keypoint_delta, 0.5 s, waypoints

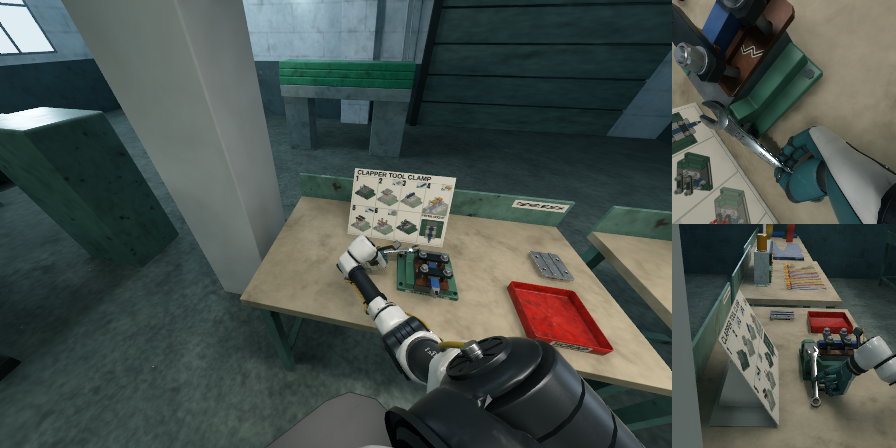R 183 673 623, 28 34 90, 30 86 -42, 0, tips 19 45 121, 23 60 123, 5 60 123, -10 40 66, -21 39 59. Base. Camera 1568, 0 65 76, 100 0 0

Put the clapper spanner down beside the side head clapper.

R501501500497501500497501500t501506497i501498499m499496498l500500500 B500500500
